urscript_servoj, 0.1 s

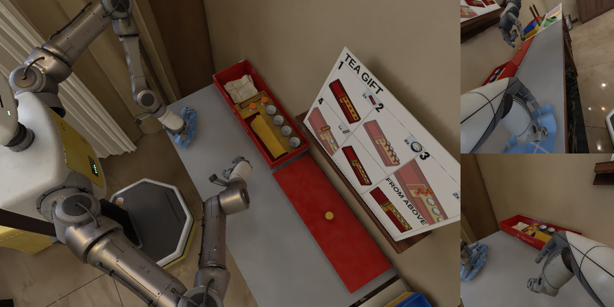R joints 61 81 -91 127 49 -13 75, 531 -197 153, -20 54 -82, 94 35 0, 21, tips 14 24 134, 16 77 135, 7 47 80, -11 44 72. L joints 88 49 -137 130 -16 -37 109, 419 75 53, 0 0 -100, -55 84 0, 26, tips 14 -21 134, 16 -80 135, 7 -47 80, -11 -43 71. Torso joints 758. Base. Camera 405 -563 1169, 14 37 -92, 87 -48 -6
servoj([1.0618, 1.4167, -1.5919, 2.2190, 0.8482, -0.2242, 1.3009]) # right
rq_move(203) # right
set_thumb([0.014, 0.024, 0.134]) # right
set_index([0.016, 0.077, 0.135]) # right
set_middle([0.007, 0.047, 0.080]) # right
set_ring([-0.011, 0.044, 0.072]) # right
servoj([1.5304, 0.8479, -2.3828, 2.2637, -0.2834, -0.6418, 1.8965]) # left
rq_move(190) # left
set_thumb([0.014, -0.021, 0.134]) # left
set_index([0.016, -0.080, 0.135]) # left
set_middle([0.007, -0.047, 0.080]) # left
set_ring([-0.011, -0.043, 0.071]) # left
set_torso([0.758])
set_base([0.000, 0.000, 0.0000])

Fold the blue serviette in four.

set_thumb([0.015, 0.025, 0.134]) # right
set_ring([-0.011, 0.044, 0.071]) # right
servoj([1.5265, 0.8472, -2.3818, 2.2608, -0.2852, -0.6417, 1.8962]) # left
rq_move(191) # left
set_thumb([0.013, -0.021, 0.134]) # left
set_index([0.016, -0.081, 0.135]) # left
set_middle([0.007, -0.047, 0.081]) # left
set_base([0.000, 0.000, 0.0003])
